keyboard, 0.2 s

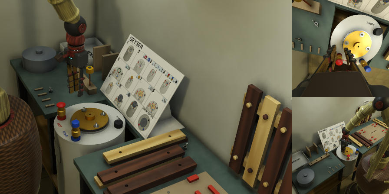R -221 854 1371, 0 100 -1, 75 -1 -66, 30. Base. Camera 986, 4 54 84, 100 -7 0

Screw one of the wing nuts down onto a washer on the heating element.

> a6 f1 w44 q8
